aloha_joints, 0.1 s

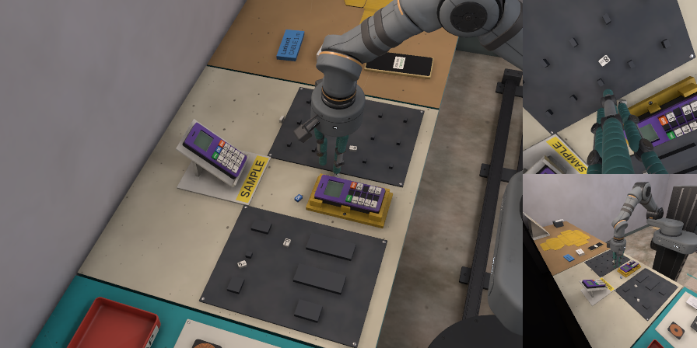R joints 91 -97 45 89 -19 50 77, 492 -137 811, 6 -7 -100, -98 -18 -4, 25. Torso joints 689. Camera 265 735 1830, 27 -59 -76, -94 -34 -7
[1.592, -1.687, 0.791, 1.559, -0.335, 0.866, 1.335, 0.20, 0.689]

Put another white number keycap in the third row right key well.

[1.596, -1.689, 0.812, 1.559, -0.331, 0.838, 1.345, 0.20, 0.689]
